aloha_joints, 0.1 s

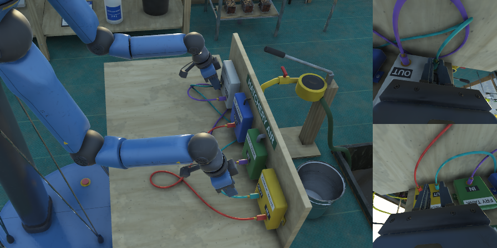R joints 20 15 97 9 -88 -19, 589 -362 918, 43 1 -90, -1 100 0, 25. L joints -10 21 77 -5 -72 11, 661 134 859, 45 0 -89, -1 100 0, 14. Torso joints 711. Base. Camera 325 -930 1864, 14 65 -75, 99 -16 5
[-0.171, 0.372, 1.343, -0.086, -1.253, 0.191, 0.15, 0.346, 0.261, 1.698, 0.155, -1.537, -0.325, 0.27, 0.711, 0.000, 0.000, 0.000]

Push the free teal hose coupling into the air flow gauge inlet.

[-0.174, 0.373, 1.345, -0.087, -1.258, 0.193, 0.26, 0.347, 0.261, 1.698, 0.156, -1.536, -0.326, 0.27, 0.711, 0.000, 0.000, 0.000]
